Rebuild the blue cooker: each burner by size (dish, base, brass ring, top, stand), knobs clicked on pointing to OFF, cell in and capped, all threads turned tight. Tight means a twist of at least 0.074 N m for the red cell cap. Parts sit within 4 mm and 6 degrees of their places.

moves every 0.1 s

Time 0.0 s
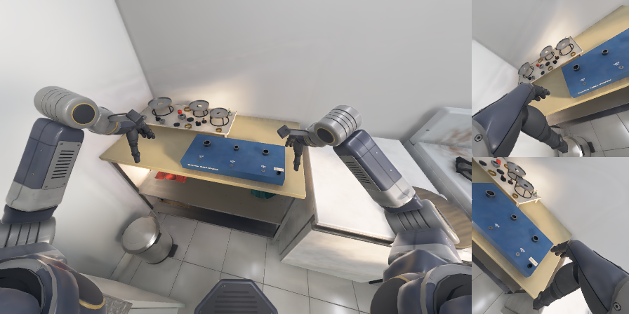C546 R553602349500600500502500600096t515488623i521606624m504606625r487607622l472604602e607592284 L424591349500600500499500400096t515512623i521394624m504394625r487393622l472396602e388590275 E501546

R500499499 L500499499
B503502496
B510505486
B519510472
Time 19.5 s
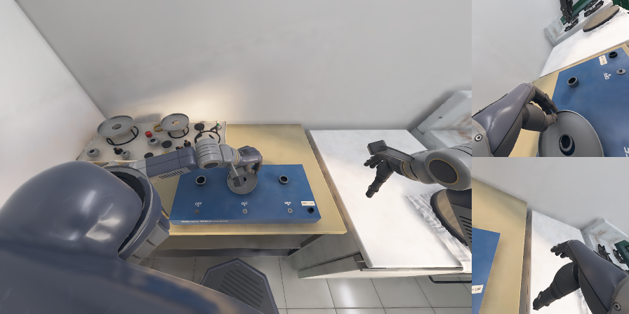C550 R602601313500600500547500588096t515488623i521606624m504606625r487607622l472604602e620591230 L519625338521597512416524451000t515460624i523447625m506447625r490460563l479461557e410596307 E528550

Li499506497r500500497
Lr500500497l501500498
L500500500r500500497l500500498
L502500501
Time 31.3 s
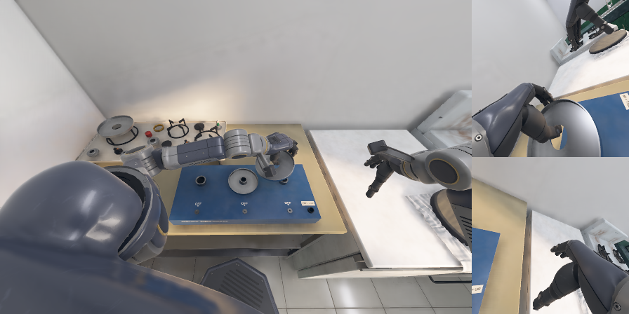C550 R602601313500600500547500588096t515488623i521606624m504606625r487607622l472604602e620591230 L548612340537591518418541461045t516484624i524424625m507424625r490457556l478458551e431596324 E528550

L526520482501508498500e518511502
L514523489501505499500e509513496
L504519495e502511494
L500513498e499506495
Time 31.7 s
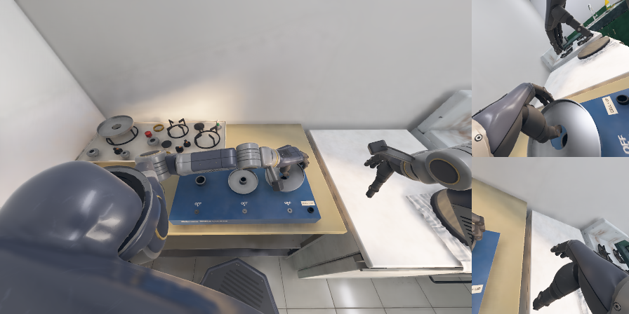C550 R602600313500600500547500588096t515488623i521606624m504606625r487607622l472604602e620591230 L556621334540590516415543468045t516484624i524424625m507424625r490457556l478458551e436601323 E528550

Le499503497
L499501499
hold
Lt499488499
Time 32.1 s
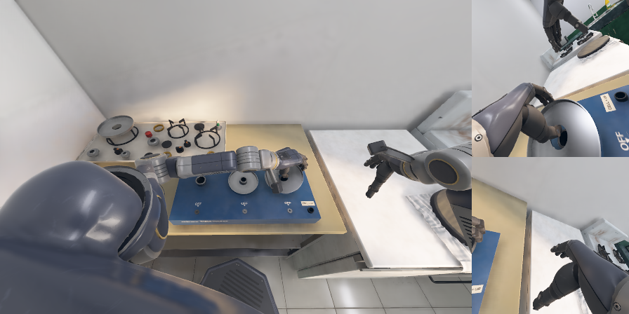C550 R602601313500600500547500588096t515488623i521606624m504606625r487607622l472604602e620591230 L556623335540590516416543468045t516484624i524424625m507424625r490457556l478458551e436603322 E528550

L499499499
hold
hold
L499499499
hold
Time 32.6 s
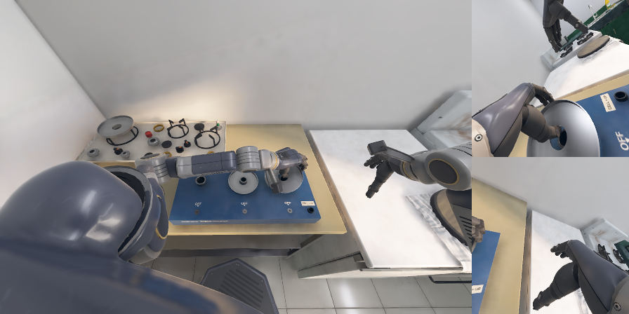C550 R602601313500600500547500588096t515488623i521606624m504606625r487607622l472604602e620591230 L556623335540590516416543468045t514484625i524424625m507424625r490457556l478458551e436603322 E528550

L498500500t502488498i499505500
hold
hold
hold
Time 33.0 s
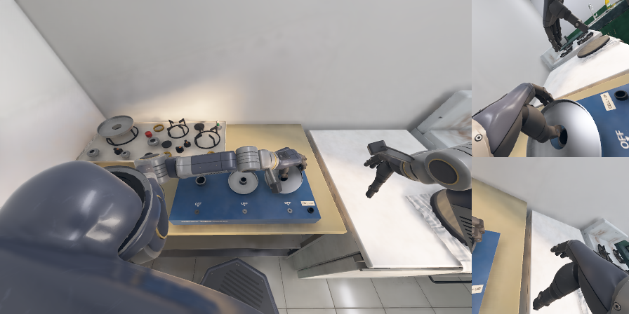C550 R602601313500600500547500588096t515488623i521606624m504606625r487607622l472604602e620591230 L556623335540590516416543468045t515484624i524424626m507424625r490457556l478458551e436602322 E528550

L499502499499500501500
L498506498
L498509498
L499510499500500501500
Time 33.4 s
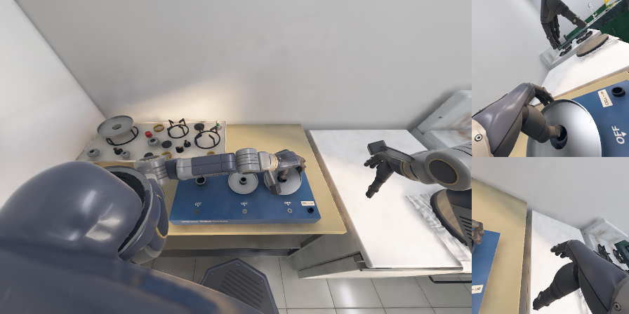C550 R602601313500600500547500588096t515488623i521606624m504606625r487607622l472604602e620591230 L556626335540591515415542468045t515484624i524424626m507424625r490457556l478458551e435603321 E528550

L499508499
L499505499t500491499i500505500m500503500
Lt500497500i500502500m500501500
Lt500501500i500499500m500499500
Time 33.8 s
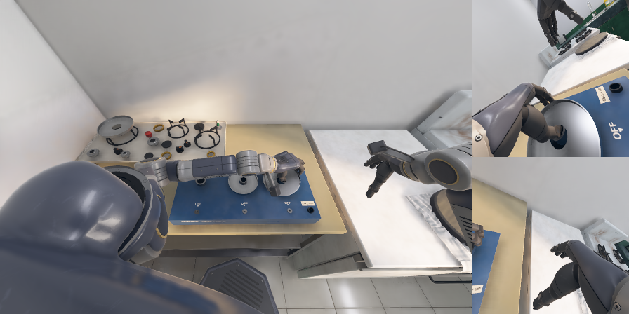C550 R602601313500600500547500588096t515488623i521606624m504606625r487607622l472604602e620591230 L556629335539591515415542468047t515485625i524423626m507423625r490457556l478458551e435605320 E528550

L499498499t500502500i500498500m500498500
L499498499t500503500i500496500m500497500
L499497499t500504500i500496500m500496500
L499496499
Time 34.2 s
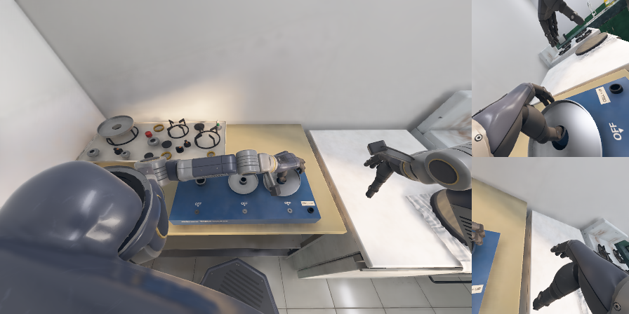C550 R602601313500600500547500588096t515488623i521606624m504606625r487607622l472604602e620591230 L556628335539591515415542468054t515489625i524419626m507419625r490457556l478458551e436604320 E528550

L498495499t500502500i500497500
L497493499t500500499i500499500r500502503l500500503
L497492499t500499500r500502506l501502505
L498492498t500495500i499504500m500504500r500502510l501503508
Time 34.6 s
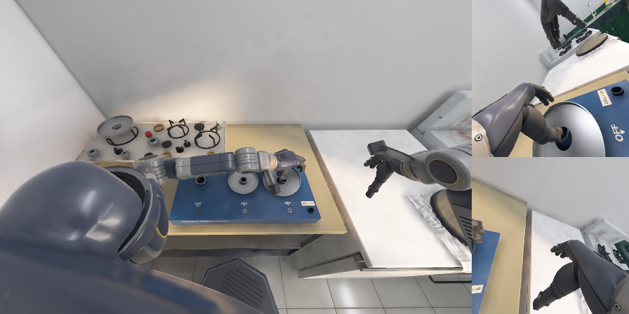C550 R602601313500600500547500588096t515488623i521606624m504606625r487607622l472604602e620591230 L555625334539591515415542468056t515489624i524418626m507418625r490459560l478459555e435603321 E528550

L499494498499500501500t500487500i499512499m500512500
L501497500499500502500i499512500m500512500r500500504
L504499501499500504500t500489500i500513500m500512500
L505499502498500506500t500490500i500512500m500512500e513483517
